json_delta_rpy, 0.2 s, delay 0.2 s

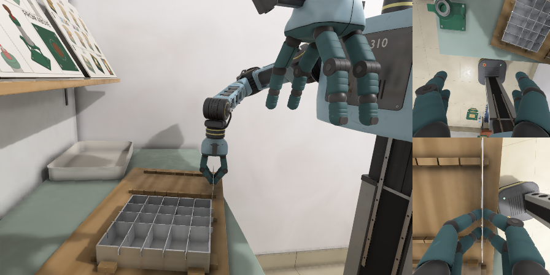R 341 -282 50, 0 0 -100, -96 28 0, 0, tips 19 -4 130, 19 7 130, -19 7 131, -19 -4 131. L 359 168 329, 0 0 -100, 0 -100 0, 112, tips 19 66 131, 19 -66 131, -19 -66 131, -19 66 131. Base. Camera 567 438 354, -26 -94 -22, -97 25 5

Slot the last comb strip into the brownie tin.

{"right": {"position": {"x": 9.6, "y": 14.4, "z": 16.4}, "rotation": {"roll": -0.4, "pitch": -0.3, "yaw": 5.0}}}
